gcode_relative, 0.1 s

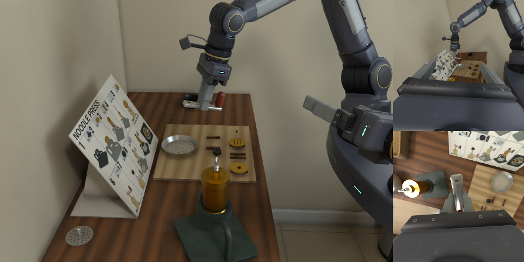R 564 -110 305, 27 6 -96, 16 -99 -2, 21. L 391 256 458, 27 -96 -7, -92 -24 -31, 110. Base. Camera 689 776 731, -11 -86 -50, -99 12 0

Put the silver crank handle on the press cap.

T1 G91 G1 X-5.5 Y25.4 Z4.6 A0.3 B0.7 C0.8 S10.0
